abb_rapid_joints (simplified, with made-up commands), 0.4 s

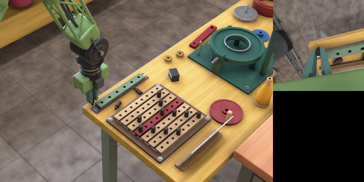R joints -2 40 117 0 23 -88, 762 27 18, 1 0 -100, 100 0 1, 13. Torso joints 544. Camera 75 -783 1134, 53 47 -71, 69 -72 4
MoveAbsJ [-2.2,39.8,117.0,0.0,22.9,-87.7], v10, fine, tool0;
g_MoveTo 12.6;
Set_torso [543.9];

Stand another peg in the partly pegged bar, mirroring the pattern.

MoveAbsJ [-2.2,37.1,116.3,0.0,26.4,-87.7], v100, fine, tool0;
g_MoveTo 0.0;
